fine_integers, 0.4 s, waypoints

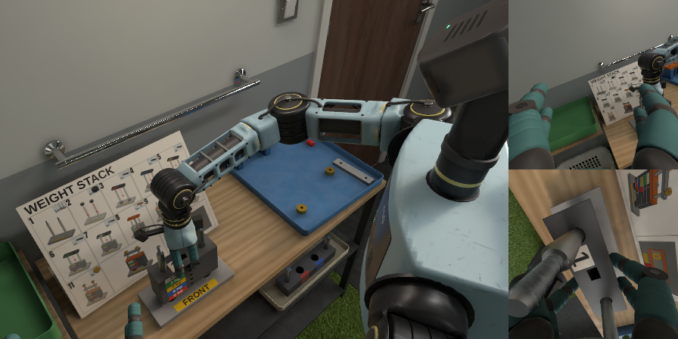R 506 -1 125, 0 0 -100, 66 -75 0, 49, tips 18 -39 131, 19 27 131, -19 41 131, -19 -25 131. L 444 323 416, 77 -63 -7, -62 -72 -32, 112, tips 19 66 131, 19 -66 131, -19 -66 131, -19 66 131. Base. Camera 190 451 871, 24 -71 -66, -94 -34 3
50591,-63,12479,29412,11010,69,4922,1845,-3878,13054,1857,2664,13097,-1857,4055,13142,-1857,-2505,13078,44404,32256,41589,18715,-10303,19541,11170,1855,6612,13103,1857,-6611,13102,-1857,-6611,13102,-1857,6616,13100,0,0,0

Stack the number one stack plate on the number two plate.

50549,-78,12745,29417,11007,66,8465,1842,-5918,12915,1857,4051,13008,-1857,5704,12951,-1857,-3877,12996,44372,32201,41621,18673,-10355,19516,11170,1855,6612,13103,1857,-6616,13100,-1857,-6616,13100,-1857,6616,13100,47,-75,12
